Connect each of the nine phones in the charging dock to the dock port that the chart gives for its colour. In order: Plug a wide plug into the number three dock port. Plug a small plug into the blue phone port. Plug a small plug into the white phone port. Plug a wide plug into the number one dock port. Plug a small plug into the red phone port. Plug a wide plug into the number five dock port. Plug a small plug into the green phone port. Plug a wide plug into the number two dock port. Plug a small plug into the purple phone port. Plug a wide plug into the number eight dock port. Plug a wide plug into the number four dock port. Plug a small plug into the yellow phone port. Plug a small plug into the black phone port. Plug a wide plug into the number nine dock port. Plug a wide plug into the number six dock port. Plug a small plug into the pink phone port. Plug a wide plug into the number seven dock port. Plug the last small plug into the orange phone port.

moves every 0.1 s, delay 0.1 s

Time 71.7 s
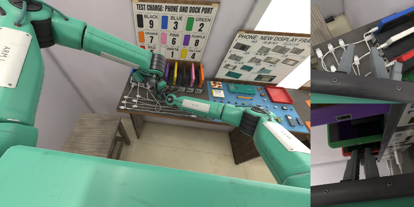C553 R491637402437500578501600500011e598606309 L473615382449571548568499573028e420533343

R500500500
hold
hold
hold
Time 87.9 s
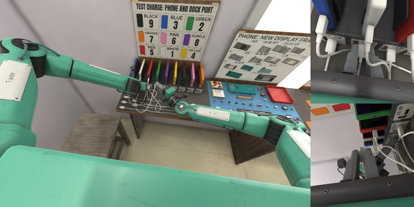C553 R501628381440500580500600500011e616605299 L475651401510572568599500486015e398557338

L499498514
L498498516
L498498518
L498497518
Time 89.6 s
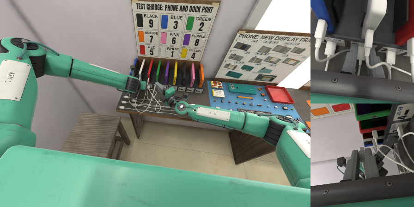C553 R501628381440500580500600500011e616605298 L475651401510573567599499486028e398557338

R502501503 L500497497
R505504508 L499492493
R506508515 L498481484
R507512522 L496469474
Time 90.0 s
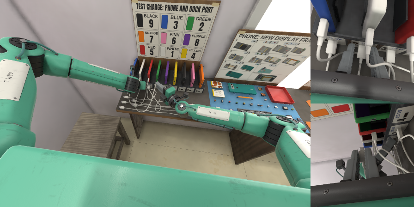C553 R502629383440500580500600500011e615605298 L475650400510573567599499485028e397556337

R504513521 L496461469500497500500
R499512515 L498459467500493500500
R498509509 L502464470500485501500e508482503
R499505504 L506471476500476501500e526489512
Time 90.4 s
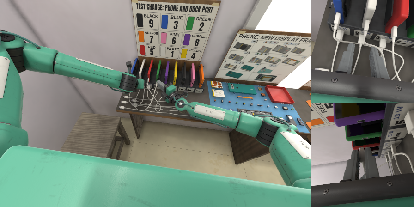C553 R503635391440500580500600500011e611609298 L474635388507573568600499490028e391548334

L511478481501469501500e542496519
R501499500 L512481484501465501500
L513482484501463501500
L513483483501463501500
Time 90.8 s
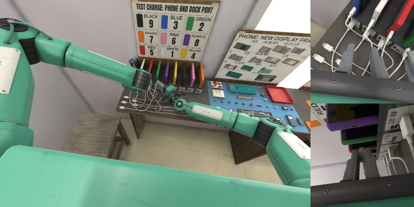C553 R503637393440500580500600500011e610610298 L477624379478573565595500533028e405545340

L512483484501465501500e549497511
L511484485501467501500e549479506
L510486488501473501500e542475502
L507490491500481500500e529482500
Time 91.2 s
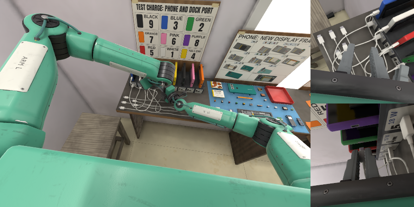C553 R503637393440500580500600500011e610610298 L482618373446571545565500576028e426542345

L503494495500489500500e516487499
hold
hold
hold
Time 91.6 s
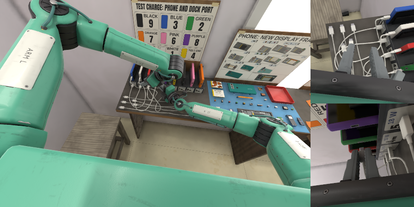C553 R503636393440500580500600500011e610610299 L484614371438571534549500587028e434535345

L500499499
hold
hold
hold
R499499499 L499499499
hold
L499499499
R499499499
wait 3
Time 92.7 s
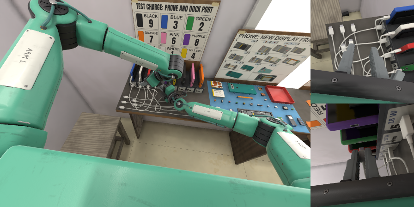C553 R502637393440500580500600500011e609610299 L484614371438571535549500587028e434535345

R500498500
R500498502
R500498504
R500498503
R500499503
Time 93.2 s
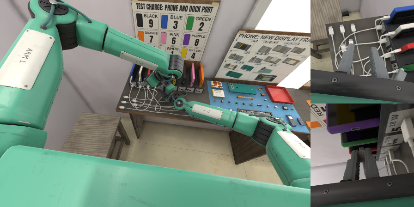C553 R503636394440500580500600500011e609610299 L484614371438571535549500587028e434535344

R500499503
R500499503
R500498503
R501498504
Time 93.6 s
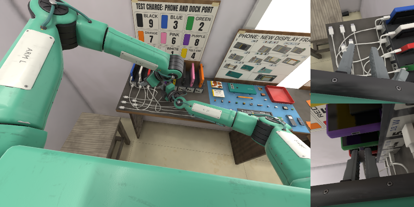C553 R503636396440500580500600500011e608610300 L484614371438571535549500587028e434535345

R502498506
R503498508
R503498510
R504497511
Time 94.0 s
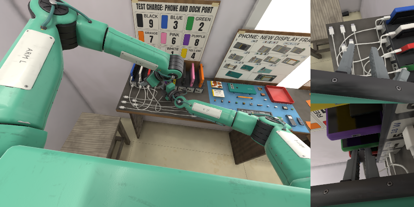C553 R503636397439500579500600500011e608609300 L484614371438571535549500587028e434535345

R505497513
R505497514
R506497514
R507497516
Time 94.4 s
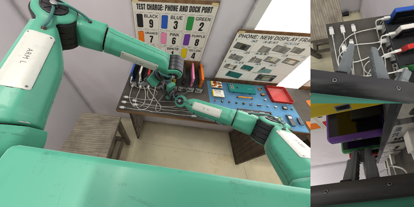C553 R503636398438501578501600500011e608609301 L484614371438571535549500587028e435535345

R508497518
R500500501500500500500
hold
hold
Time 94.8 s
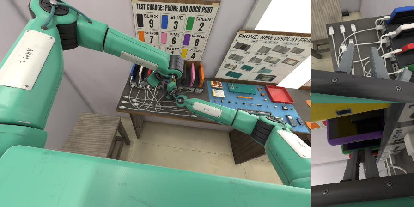C553 R503636398436501577501600500011e609609300 L484615371438571535549500587028e435535345

R500500500
hold
hold
R500499499500500500500
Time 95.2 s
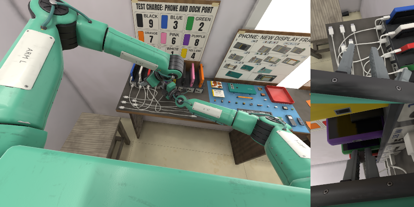C553 R503636398437501577500600500011e608609300 L484614371438571535549500587028e434535345

hold
hold
hold
R499499499500500500511
hold
